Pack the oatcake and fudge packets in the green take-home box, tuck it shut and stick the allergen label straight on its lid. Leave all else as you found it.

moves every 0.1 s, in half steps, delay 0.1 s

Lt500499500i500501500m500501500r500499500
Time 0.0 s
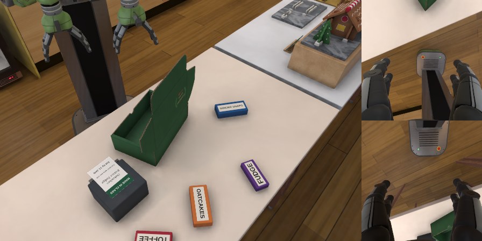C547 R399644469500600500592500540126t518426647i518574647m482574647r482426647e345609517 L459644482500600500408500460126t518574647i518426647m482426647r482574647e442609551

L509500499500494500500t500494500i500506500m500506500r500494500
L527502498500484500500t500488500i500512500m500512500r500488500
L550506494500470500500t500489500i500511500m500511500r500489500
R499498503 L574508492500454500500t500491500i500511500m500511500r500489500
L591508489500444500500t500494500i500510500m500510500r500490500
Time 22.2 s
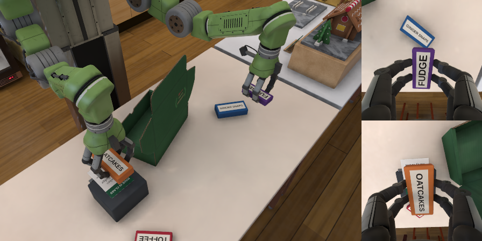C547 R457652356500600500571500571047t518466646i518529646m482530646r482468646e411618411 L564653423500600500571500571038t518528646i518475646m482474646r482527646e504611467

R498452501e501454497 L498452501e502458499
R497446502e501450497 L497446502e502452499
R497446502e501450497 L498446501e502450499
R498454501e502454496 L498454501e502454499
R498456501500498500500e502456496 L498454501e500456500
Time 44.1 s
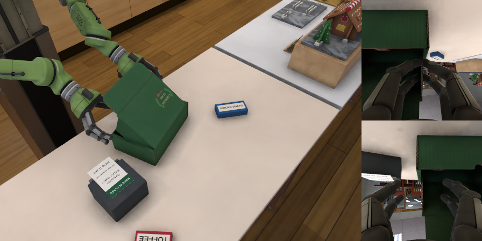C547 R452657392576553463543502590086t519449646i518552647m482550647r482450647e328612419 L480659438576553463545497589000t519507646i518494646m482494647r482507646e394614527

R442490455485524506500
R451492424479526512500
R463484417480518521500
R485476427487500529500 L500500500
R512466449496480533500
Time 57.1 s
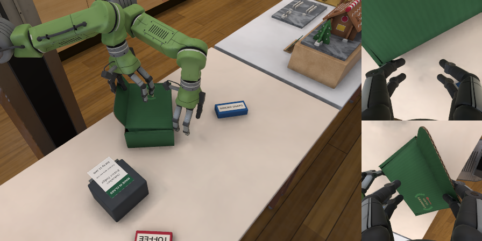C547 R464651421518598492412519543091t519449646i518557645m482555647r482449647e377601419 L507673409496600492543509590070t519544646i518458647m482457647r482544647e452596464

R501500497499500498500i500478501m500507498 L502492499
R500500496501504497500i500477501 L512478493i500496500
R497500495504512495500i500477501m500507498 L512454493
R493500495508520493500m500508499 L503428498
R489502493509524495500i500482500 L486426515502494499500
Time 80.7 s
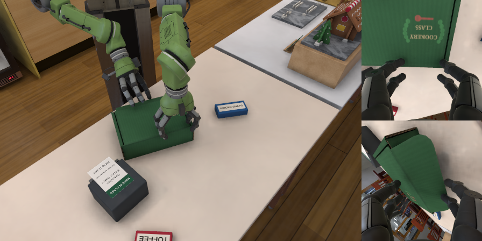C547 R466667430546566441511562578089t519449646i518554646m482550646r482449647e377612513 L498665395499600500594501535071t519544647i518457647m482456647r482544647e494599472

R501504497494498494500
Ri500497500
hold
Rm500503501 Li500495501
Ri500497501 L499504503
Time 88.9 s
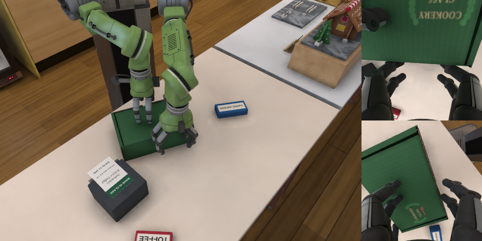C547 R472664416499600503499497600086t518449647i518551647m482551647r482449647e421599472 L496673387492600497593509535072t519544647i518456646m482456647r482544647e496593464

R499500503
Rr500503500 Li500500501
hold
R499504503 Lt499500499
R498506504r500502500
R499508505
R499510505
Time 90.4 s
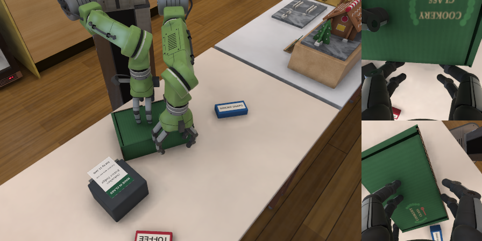C547 R472664416499600503500497600078t518453647i518547647m482547647r482454647e421599472 L496671386491600497593509535063t518539646i518460646m482460647r482540647e496593463

R483436475491490505500t500506500i500488500m500488500r500511500 L503428489498518497500t500488500i500512500m500512500r500488500
R466454453483482510500t500504500i500488500m500488500r500512500 L496436498497534495500t500494499i500507499m500507499r500493499
R451484429476474514500t500509500i500488500m500488500r500512500 L490458511497552490500t500485495i500523493m500523493r500477493
R443502415471472517500t500512500i500495500m500495500r500506500 L487472517496562489500t500497500i500502500m500503500r500497500
R441506411468470516500t500511500i500495500m500494500r500505500 L484476516496564489500t500499501i500502501m500502501r500498501
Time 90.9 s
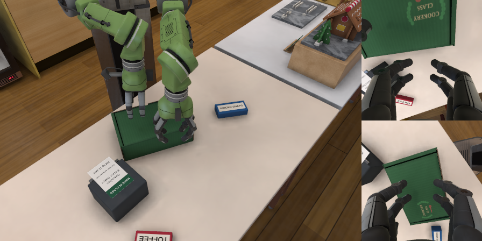C547 R465654406493599491487508599050t518464647i518530647m482531647r482470647e420596470 L496658385495600496599506511030t518524645i518477645m482477645r482523645e495592464

R441506411468468516500t500506500 L484476516496564489500t500490498i500514496m500515496r500485496
R442506413468468516500t500504499i500491498m500491498r500509498 L485476518496564489500t500501501i500500501m500500501r500500501
R441504414467468519500t500501500i500498500m500499500r500501500 L486476520496564489500i500495502m500494502r500506502
R440502417465466523500r500499500 L486476520496564489500
R440498417465462527500t500499500 L486476520496564489500
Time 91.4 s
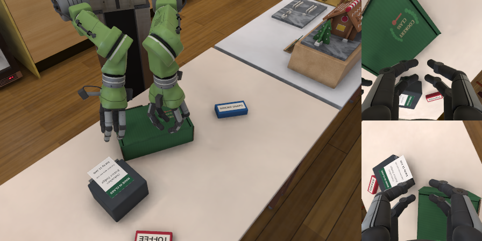C547 R449656381484591462457529586031t518476647i518522646m482523646r482478646e416599470 L492652389502600492588494453022t518520646i518482645m482483646r482517645e491595471

R438494418464458533500m500501500r500498500 L485476518496564489500
R439492422464458537500i500501500 L487478517497560490500
R439492427465458539500 L488480516497556490500
R445488433468458540500 L492484514498546492500
R450486441469458541500 L494488510499532494500
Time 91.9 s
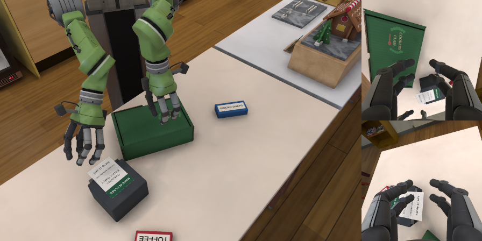C547 R433654358480569430421531553034t518475647i518525647m482525647r482475647e410604471 L489646393506599485548485414029t518523646i518478646m482477647r482523647e489597478

R458486453468458544500 L497492506498516497500
R464484463470458543500
R469482472472460547500
R475482480473460548500 L499500503501500502500
R480484486473462548500
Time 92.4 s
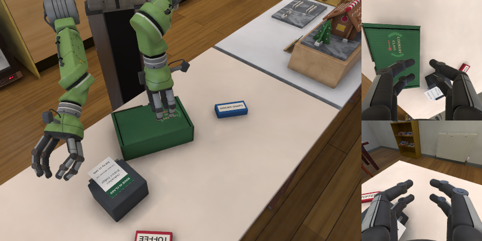C547 R422650345488541409401502514034t518475647i518525647m482525647r482475647e404608474 L488644394506598483534482408029t518523646i518478646m482477647r482523647e488597480

R482486492474462547500 L501498502500500500500
R488488500474462547500 L501498502
R494492510474462547500
R498500517479468543500
R502502520483474535500
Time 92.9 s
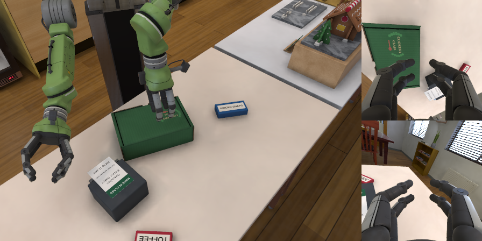C547 R418646343509518402411458484034t518475647i518525647m482525647r482475647e400614478 L488644394506598484534483407029t518523646i518478646m482477647r482523647e489597480

R505500520486476531500
R506506526483472535500
R506510534479468543500
R507514544476464546500
R511518554474460547500
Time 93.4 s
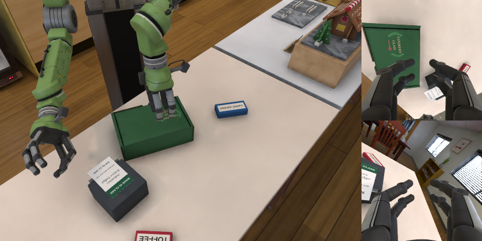C547 R420648349529509405437427473034t518475647i518525647m482525647r482475647e397620483 L488644394506599484534483407029t518523646i518478646m482477647r482523647e489597480

R514528564476458546500
R516534572475458545500
R518540575475458545500
R521542576477458544500
R530546555480464537500
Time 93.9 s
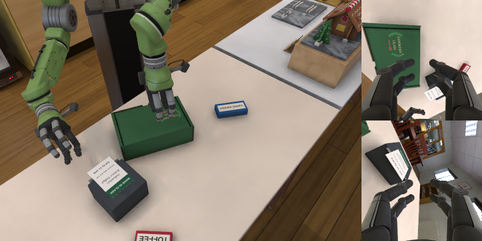C547 R425655366559508420485404479034t518475647i518525647m482525647r482475647e395621488 L488644394506598484534483407029t518523646i518478646m482477647r482523647e489597480

R545552522484472528500
R549544497491482517500
R538532485498492508500
R521518485
hold
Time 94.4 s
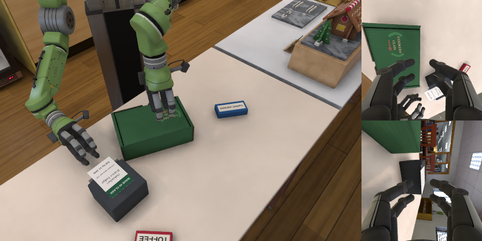C547 R435667371572514432510401490034t518475647i518525647m482525647r482475647e394619480 L488644394506598484534483407029t518523646i518478646m482477647r482523647e489597480

hold
hold
hold
R501498502
R501496502 L502498503
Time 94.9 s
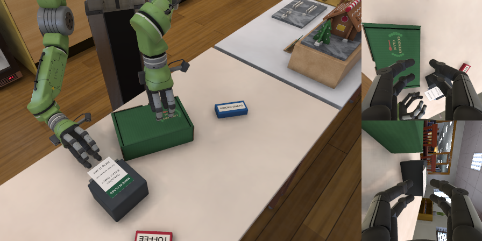C547 R436668370572515433510401490034t518475647i518525647m482525647r482475647e395619479 L488644394506598484534483407029t518523646i518478646m482477647r482523647e489597480

hold
hold
Ri500499500m500499500r500501500
R507498496t500505500i500495500m500495500r500505500
R516500488
R526500478t500505500i500495500m500495500r500505500
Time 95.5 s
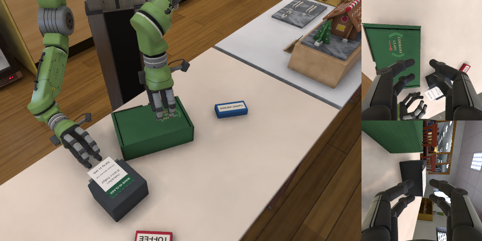C547 R437668369572514432510401490029t518477647i518522647m482523647r482477647e395619479 L488644394506598484534483407029t518523646i518478646m482477647r482523647e489597480

R532502475t500505500i500495500m500495500r500505500 L501500502
R526500478t500505500i500495500m500495500r500505500
R520500486t500505500i500495500m500495500r500505500
R510498494t500505500i500495500m500495500r500505500
Rt500505500i500495500m500495500r500505500
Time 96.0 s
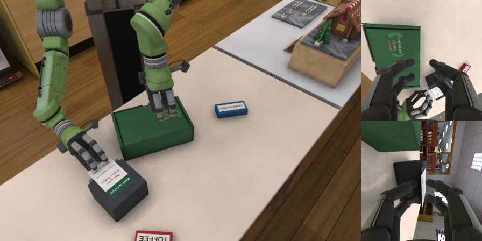C547 R443668363572515433510401490014t518485647i518515647m482515647r482485647e396617471 L488644394506599484534483407029t518523646i518478646m482477647r482523647e489597480

Rt500505500i500495500m500495500r500505500
Rt500505500i500495500m500495500r500506500
Rt500505500i500495500m500495500r500506500
Rt500505500i500495500m500494500r500506500
Rt500501500i500498499m500497499r500503499
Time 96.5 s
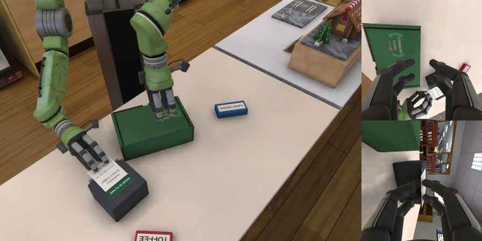C547 R443668363572515433510401490000t518493647i518508647m482509647r482493647e396617471 L488644394506598484534483407029t518523646i518478646m482477647r482523647e489597480

Rt500504498i500493497m500493497r500506497
Rm500493496
Ri500494497m500494497
R499484503
R499466503
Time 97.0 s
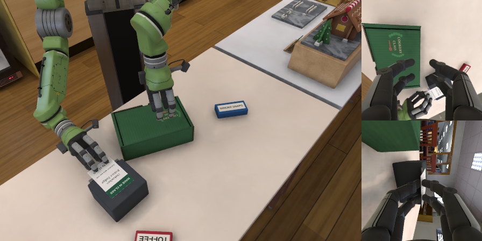C547 R443668363572515433510401490000t518494646i518507646m482507646r482494646e396617471 L488644394506599484534483407029t518523646i518478646m482477647r482523647e489597480

R499446505i500495498
R498434513500502500500
R511438535498508501500
R528450560500514500500
R544472583500520500500
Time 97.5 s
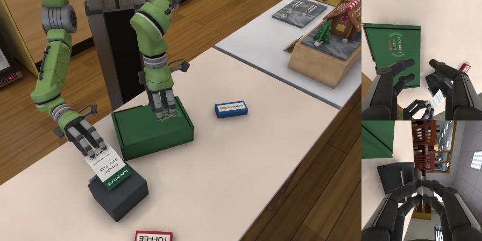C547 R444654368569516430511401489000t518494646i518507646m482507646r482494646e396620483 L488644394506599484534483407029t518523646i518478646m482477647r482523647e489597480

R554488596500524500500
R555498602501524502500
R550502598501522502500
R536502574501518502500
R523496547500512500500
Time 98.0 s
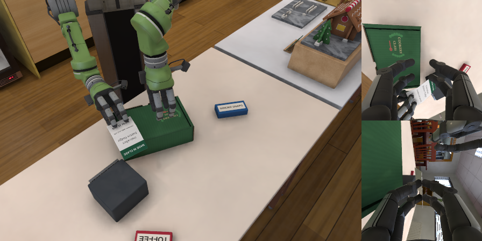C547 R457653392553518417510402485000t518494646i518507646m482507646r482494646e391620509 L488644394506598484534483407029t518523646i518478646m482477647r482523647e489597480

R517492534502508499500
R518494531502506499500
R518496531500506500500
R519496533498508501500
R528498551500512500500
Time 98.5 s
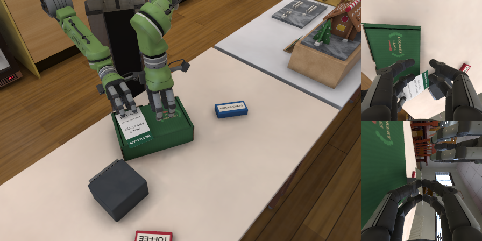C547 R462652401547518413508402484000t518494646i518507646m482507646r482494646e385617511 L488644394506599484534483407029t518523646i518478646m482477647r482523647e489597480

R539496570500518500500
R537498571501518502500
R527500554501514502500
R515500530
hold
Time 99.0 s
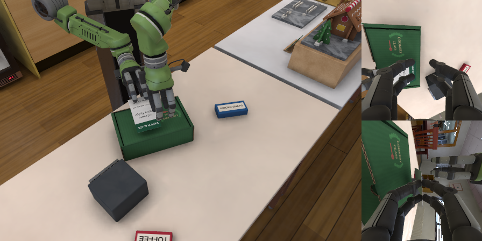C547 R470652416535519408507402482000t518494646i518507646m482507646r482494646e382617506 L488644394506598484534483407029t518523646i518478646m482477647r482523647e489597480

hold
R500504500507502500500
R499510498514502504500 L497500502
R499516498521500508500 L488512500
R499518498528500512500 L478528499
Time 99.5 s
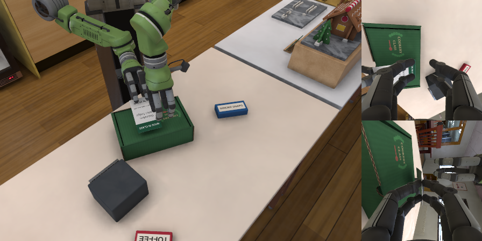C547 R470654416533526409509403475000t518494646i518507646m482507646r482494646e382617505 L488645394506598484534483408029t518523646i518478646m482477647r482523647e489597480

R500518500530500512500 L466548497
R500514500529500511500 L457564497
R498510501523500507500 L467566499
R501506502515498505500 L482560501
R501504502509500504500t500504498r500504499 L495546503498498501500
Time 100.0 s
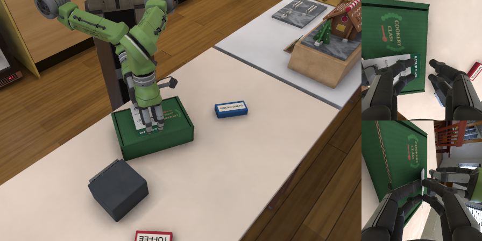C547 R470658415530549418517413453000t518494646i518507646m482507646r482494646e385615505 L479659393506599484534483407029t518523646i518478646m482477647r482523647e485600480

L499532505
R502498503500500500500 L499514503
hold
L501508502i500498501
Lm500498501
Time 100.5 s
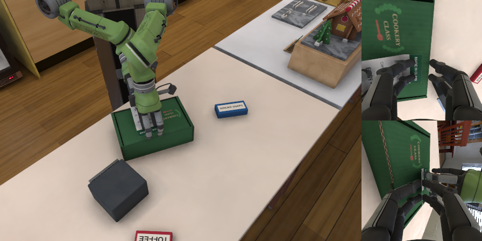C547 R470659416529552420518415451000t518494646i518507646m482507646r482494647e386614504 L479664393506599484535483408028t518523646i518479646m482478646r482523647e485602480

Rt500503498i500496498m500496498r500503498
R501496502t500501499i500499499m500499499r500501499 Li500497501
Rt500499500i500501500m500501500r500499500 Lm500498501
R500494500t500499500i500502500r500499500 Li500497502
Rt500498500i500502500m500502500r500498500 Lm500498502
